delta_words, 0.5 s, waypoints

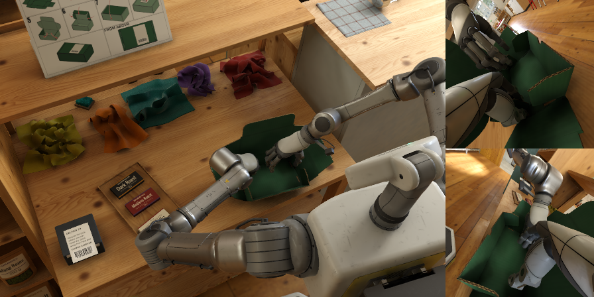R 281 1349 916, -1 100 1, -98 0 -18, 72, tips 12 8 134, 25 96 135, 6 95 136, -11 96 131. L 144 1414 914, -12 97 22, -89 0 -46, 0, tips 17 -41 134, 24 -55 133, 6 -55 132, -11 -55 130. Base. Camera 1433, 4 81 59, 100 -5 0

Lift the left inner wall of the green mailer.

R right 45 up 34 away 7 tipnear 6 cw 14 tipleft 8 open 2t500498499m500500499r500500500 L right 2 down 12 near 1 tipnear 1t502478492i499506498m501500500r499500500 B500500500
